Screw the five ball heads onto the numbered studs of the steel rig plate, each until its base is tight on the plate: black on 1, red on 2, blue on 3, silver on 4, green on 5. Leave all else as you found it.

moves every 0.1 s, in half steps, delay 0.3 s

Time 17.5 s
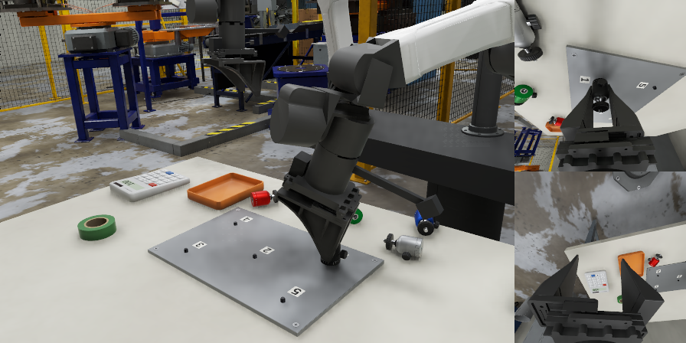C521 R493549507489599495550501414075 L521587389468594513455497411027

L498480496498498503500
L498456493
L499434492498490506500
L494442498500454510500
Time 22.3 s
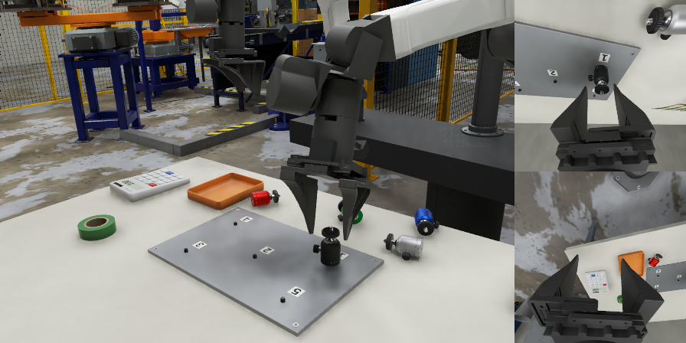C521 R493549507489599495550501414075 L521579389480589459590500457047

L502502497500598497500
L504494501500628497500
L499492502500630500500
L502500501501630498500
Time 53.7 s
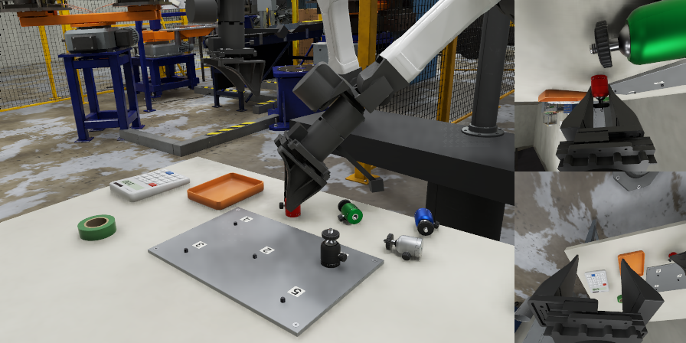C521 R493549507489599494550501414075 L509585433427568491509497400027

L458486389500454503500
L458494392500454503500
L463506402499458502500
L471516421499462502500
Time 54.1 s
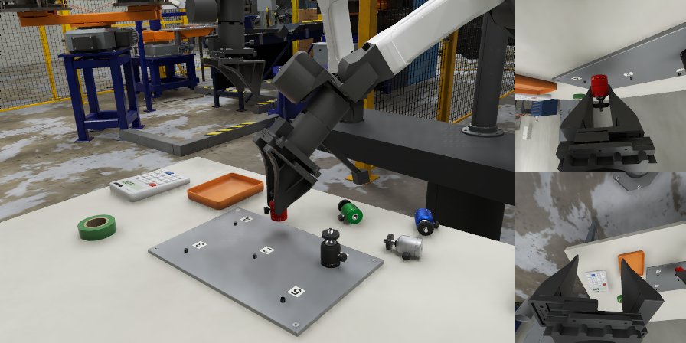C521 R493549507489599494550501414075 L501580415433569472536498407027

L482518445499472502500
L492512468
L497504485500492500500
hold
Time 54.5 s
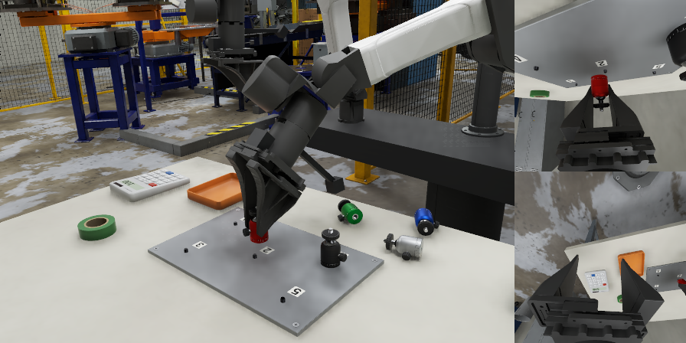C521 R493549507489599494550501414075 L494580398442568455560498420027

hold
hold
hold
hold
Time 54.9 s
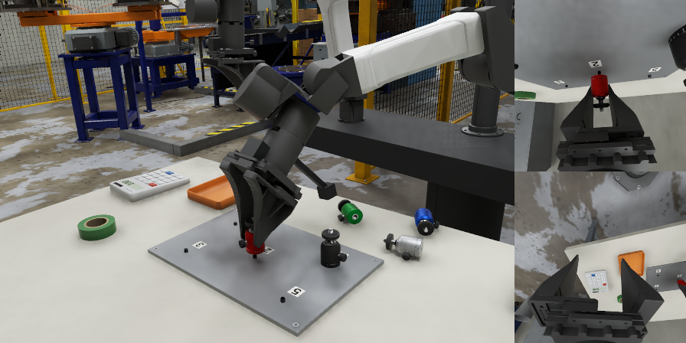C521 R493549507489599494550501414075 L493582394445568452565498424027

L499490492496498505500
L499484492493498505500
L505500494494498501500
L503512492498498499500
L502514494
L501520498
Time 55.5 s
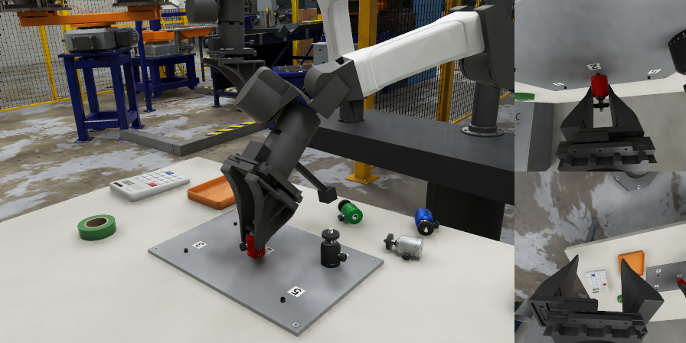C521 R493549507489599494550501414075 L493582394445568451565498424027

L500522497
L499520494
L495520493
L492520494
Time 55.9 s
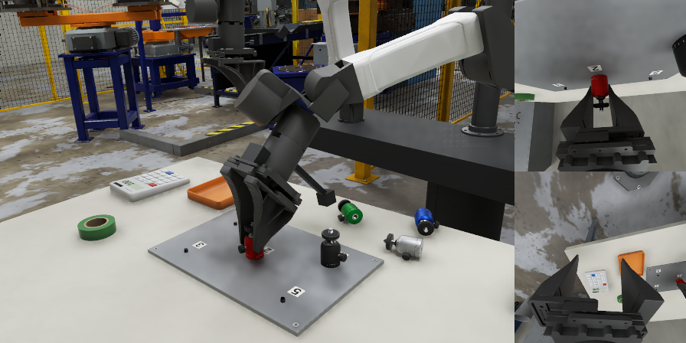C521 R493549507489599494550501414075 L493584394444567451565498424027

hold
hold
hold
hold
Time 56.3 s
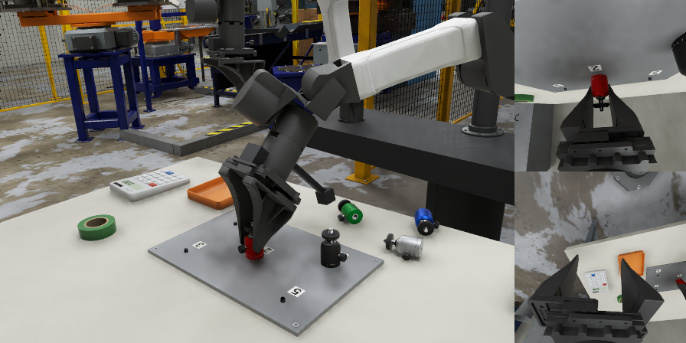C521 R493549507489599494550501414075 L493584394446568451565497424027

hold
L490508497499526502500
L490496500499550504500
L489494501499566504500
L490496503498566503500
L492500504499566502500
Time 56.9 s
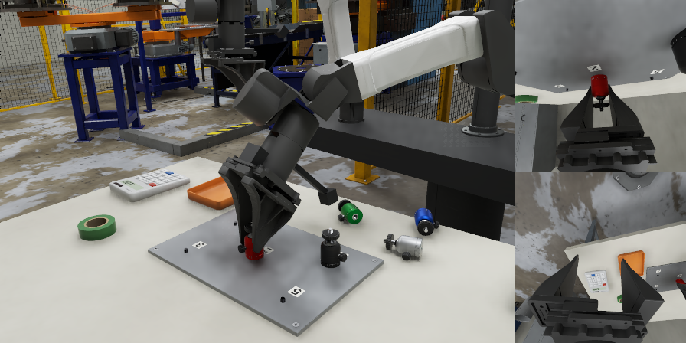C521 R493549507489599494550501414075 L493584394442569456558497419027

L493502502499560502500
L494502501499540502500
hold
hold
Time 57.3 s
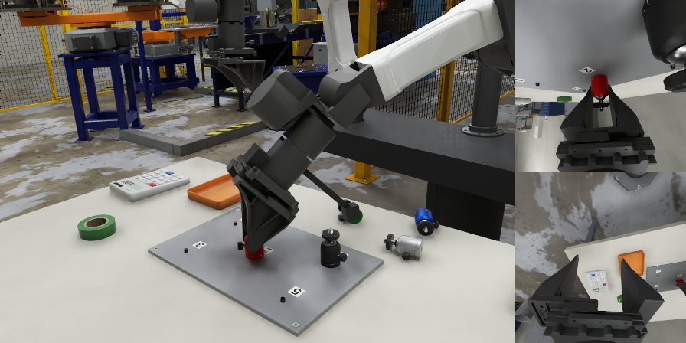C521 R493549507489599494550501414075 L492584395429569485518496402027

L500496497500502503529
L502490497
L507466498
L504438498502494504500
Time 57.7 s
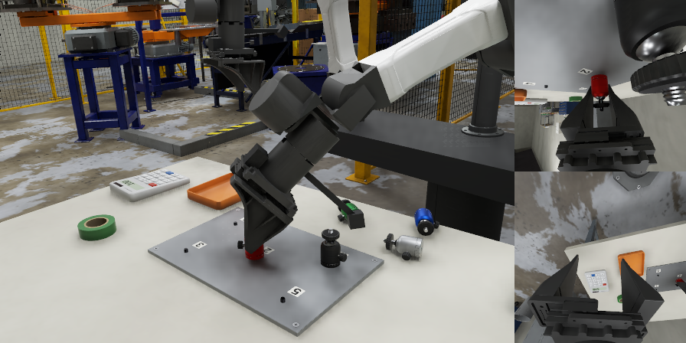C521 R493549507489599494550501414075 L492584395428569493506496400027

L501440498500456510500
L500462497499414514500
L503492502496390515500
L504506508494404513460
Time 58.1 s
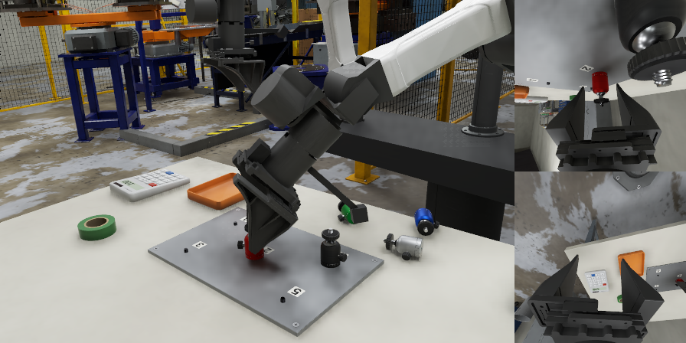C521 R493549507489599494550501414075 L493580396428569491510497401056

R498502499 L493500505497480510460
L490490500498566506460
R500502497 L493492502498616499480
L492498507498630499500
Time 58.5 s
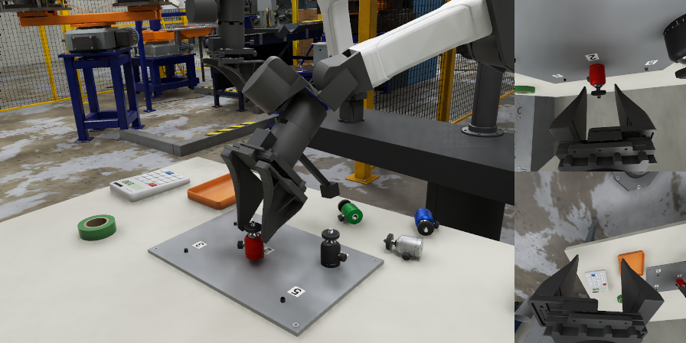C521 R493549507489599494550501414075 L494578395443562447567498426038

L498506506500630497500
R498502499 L501512506502614497523
L498498503503530500500
L497486498503438505500
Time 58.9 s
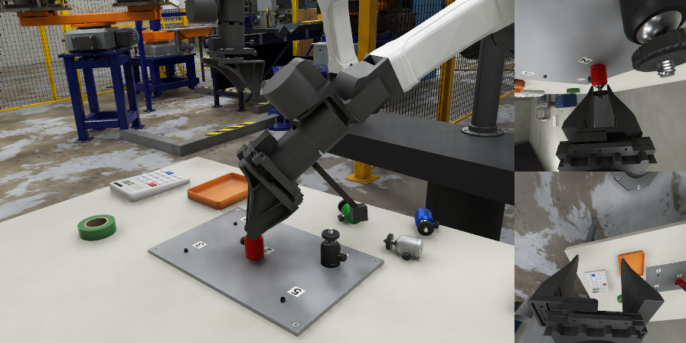C521 R493549507489599494550501414075 L493579395422563498499495400024

L506486499505384504500
L505482509505374507500
L504494508503372505500
L506504502500388503461
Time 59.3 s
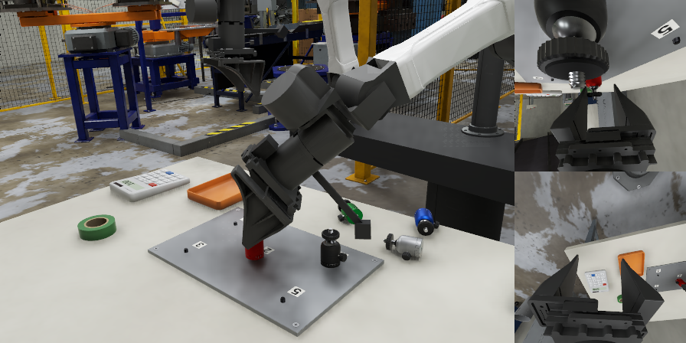C521 R493549507489599494550501414075 L492579394422563501495496400047

L494494495498470506500
L490486500498562503500
L490488503499618502500
L492494507498632499500
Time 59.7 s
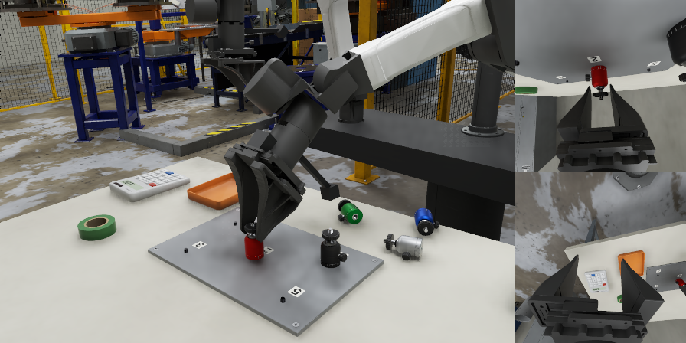C521 R493549507489599494550501414075 L494579394443562446567497426025

L497504508498632499500
L501510506498614499523
L499496502499532502500
L498482496502440504500
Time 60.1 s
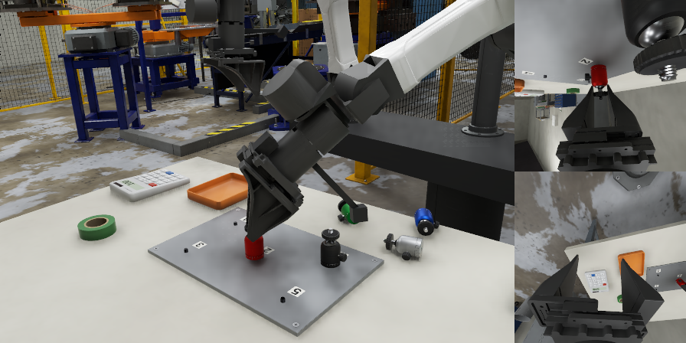C521 R493549507489599494550501414075 L493579395423563498500496400024

L504482498505386504500
L503482505505374507500
L503492505501372506500
L503500502499388504461
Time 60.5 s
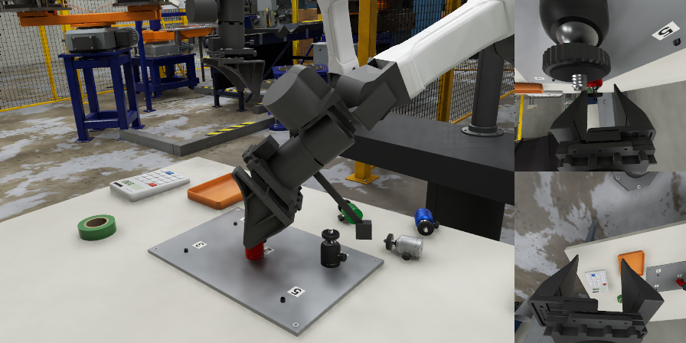C521 R493549507489599494550501414075 L493580394423563501495496400047

L492492497498472506500
L490486500499564504500
L492490504500616500500
L493496505500628500500
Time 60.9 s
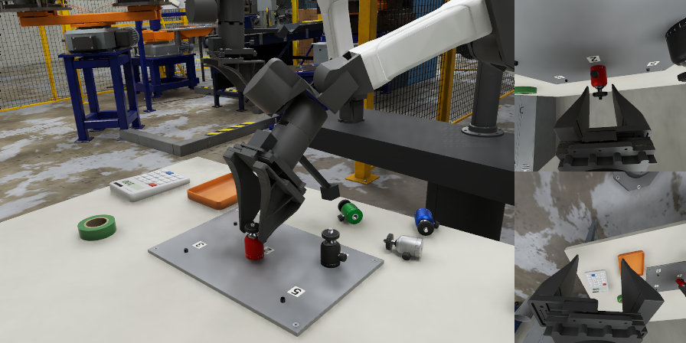C521 R493549507489599494550501414075 L493579395442562446567498426030

L498506506500628497500
L501510506501612496523
L499498502503530500500
L498484499503438505500
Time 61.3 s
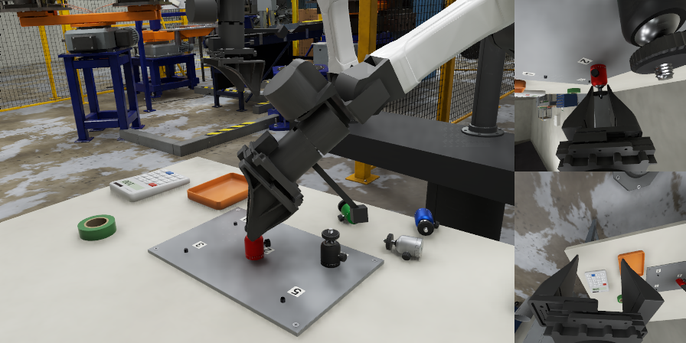C521 R493549507489599494550501414075 L493579395422563498498495400024

L508488499505386504500
L505486507506374505500
L502494507503374505500
L503504502500380503500
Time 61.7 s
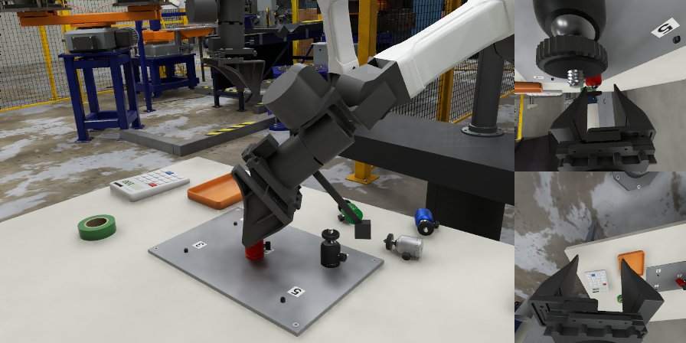C521 R493549507489599494550501414075 L492579394422563500496496400047

L500512500498420503500
hold
hold
L503516502501498496500
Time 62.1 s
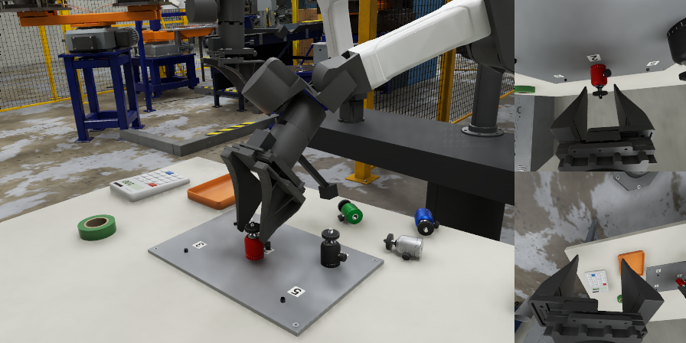C521 R493549507489599494550501414075 L493579394445562444571499429047

hold
hold
L497494498498548499461
L489478494499598502500
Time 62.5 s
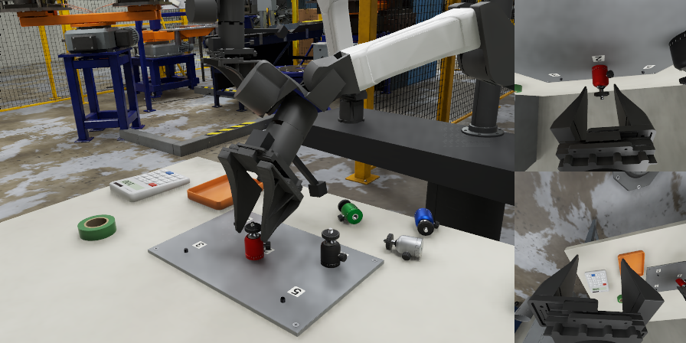C521 R493549507489599494550501414075 L494579395449562440575499434047

L502476494497626500500
L493480505499628502500
L496492505500626500500
L499498504501612498520
